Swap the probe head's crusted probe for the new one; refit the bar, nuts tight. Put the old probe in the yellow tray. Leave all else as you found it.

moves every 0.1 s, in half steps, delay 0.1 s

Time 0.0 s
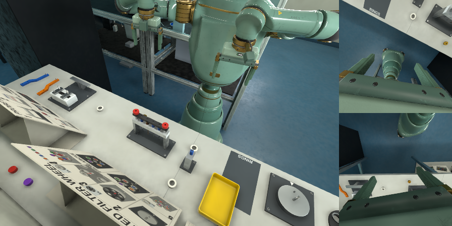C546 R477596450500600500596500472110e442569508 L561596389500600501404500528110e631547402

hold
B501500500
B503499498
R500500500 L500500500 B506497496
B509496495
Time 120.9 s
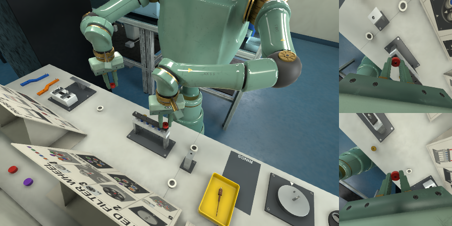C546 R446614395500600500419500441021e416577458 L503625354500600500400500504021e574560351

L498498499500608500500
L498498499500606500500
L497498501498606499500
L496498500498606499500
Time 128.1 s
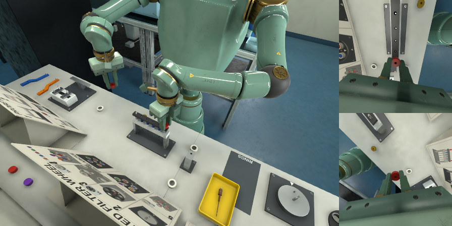C546 R446614394500600500419500441021e416578458 L503626354501600500580499560021e574572355

L496500505500608500500
L498500506500608500500
L498500506500606500500
L498500506500606500500e497522512
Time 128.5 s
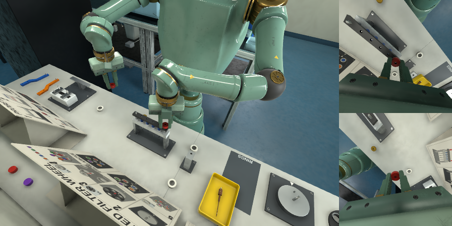C546 R446614394500600500419500441021e416577458 L503626354500600500598500483021e574575356

L500500506500606500500
L500500504498608499500
L500500504498608499500
L500500504498608499500
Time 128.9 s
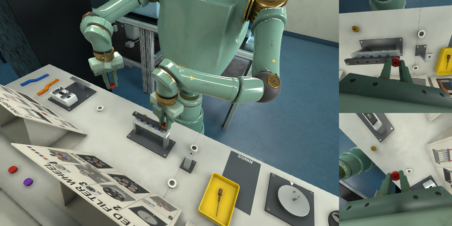C546 R446614395500600500419500441021e416577458 L502626354500600500555500416021e574579358

L500500504498606499500e495520511
L501500503498608499500
L501500503498592499514
L501500503498516499510
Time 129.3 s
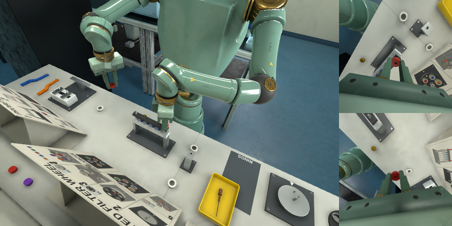C546 R446614395500600500419500441021e416577458 L502626354500600500478500402021e573582360

L502500501500434500500
L500498500500400500500e501488492
L500498500500394500500
L499498502502392501500
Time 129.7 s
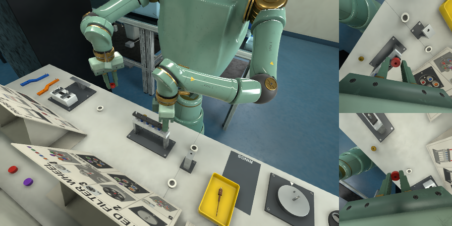C546 R446614395500600500419500441021e416578458 L502626354500600500523500403031e574580359

L502498501502392501500
L502500501500392500500
L500500500500394500500e502488496
L500498500499394502500
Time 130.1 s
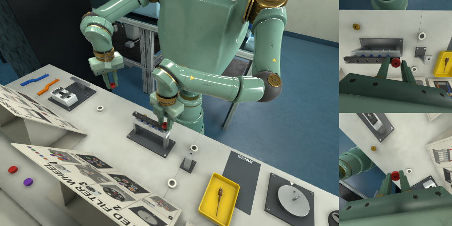C546 R446614395500600500419500441021e416577458 L503626354500600500587500450031e574576357

L499498502499392502500
L501500503502394501500
L502500501502394501500
L500498500502394501500
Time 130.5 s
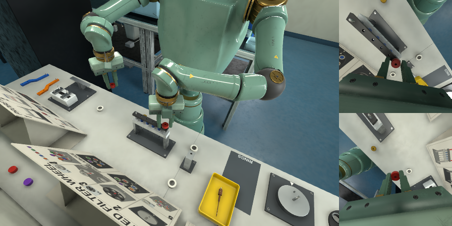C546 R446614395500600500419500441021e416577458 L502626354500600500596500530031e574572355

L500498500502394501500e498488495
L502498501502392501500
L501500503502394501500
L499498502500394500500
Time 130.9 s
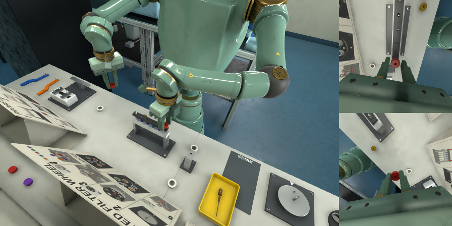C546 R446614395500600500419500441021e416577458 L503626354500600500544500590031e575569354

L500498500500392500500
L500498500502394501500
L502500501502394501500e502490496
L502500501500394500500
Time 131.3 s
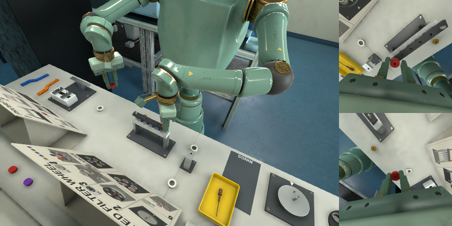C546 R446614395500600500419500441021e416577458 L502626354500600500464500593031e574565353

L501500503500394500500
L499498502501394503500
L499498502501392503500
L502498501502394501500
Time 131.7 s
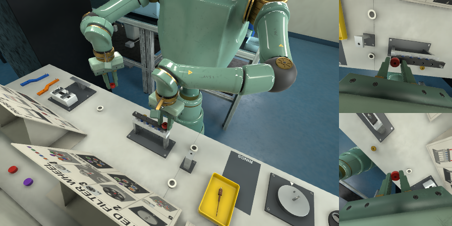C546 R446614395500600500419500441021e416577458 L502626354500600500407500538031e574561352

L502500501502394501500
L500498500500392500500
L500498500500402500500e498490499
L500498500500438500500
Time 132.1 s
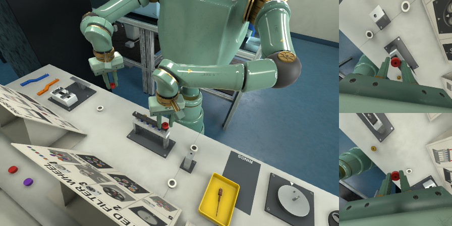C546 R446614395500600500419500441021e416577458 L502626354500600500409500459031e573558351

hold
hold
hold
L502500501500546500469
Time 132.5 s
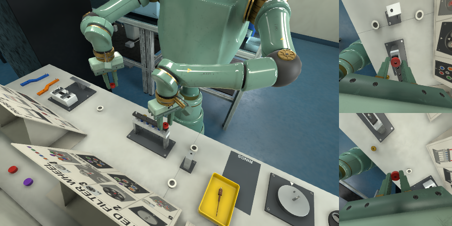C546 R446614395500600500419500441021e416577458 L502626354500600500418500443031e573558351

L502500501500592500500
L500500500500606500500
L500500500500606500500
L500500500498608499500
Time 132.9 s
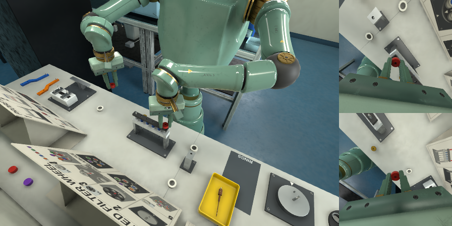C546 R446614395500600500419500441021e416577458 L503626354500600500400500504021e574561352

L498500499498606499500
L497500501500606500500
L497500501500606500500
L497500501500608500500
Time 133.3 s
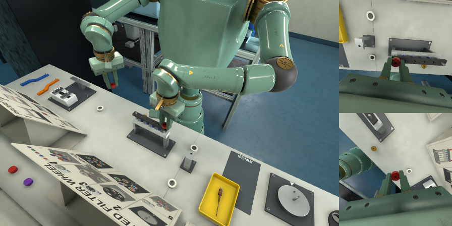C546 R446614395500600500419500441021e416577458 L503626354500600500434500575021e574564353

L497500501498608499500
L497500503498606499500e500524506
L497500503500606500500
L497500503500608500500
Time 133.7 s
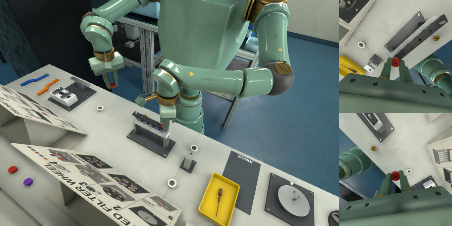C546 R446614394500600500419500441021e416578458 L503626354501600500510500599021e575569354

L497500503500608500500
L496500505500606500500
L496500505498606499500
L496500505500606500500
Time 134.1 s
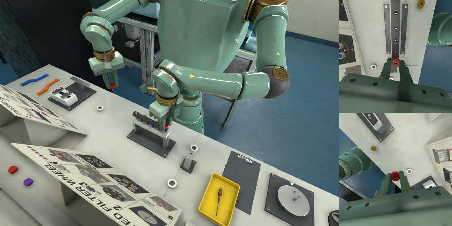C546 R446614394500600500419500441021e416577458 L503626354501600500580499560021e574572355

L498500506500608500500
L498500506500608500500e500522511
L498500506500606500500
L498500506500606500500
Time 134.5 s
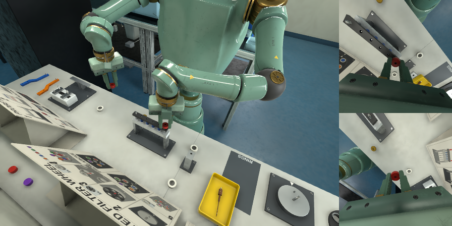C546 R446614394500600500419500441021e416577458 L503626354500600500599500483021e574575357

L498500506500608500500
L500500504498608499500
L500500504498608499500e498520510
L500500504498608499500
